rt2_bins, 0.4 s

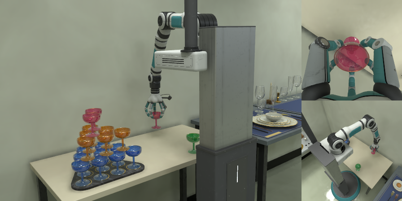R 610 -117 895, 0 0 -100, 21 98 0, 79, tips 0 -48 146, 45 -14 147, 28 38 146, -28 39 146, -45 -14 146. Base. Camera -978 1059 1398, 80 -57 -20, -59 -81 -3

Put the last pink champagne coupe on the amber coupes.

0 97 183 171 129 130 133 152 128 128 128 128 128 128 128 128 128 128 128 128 128 128 128 128 128 128
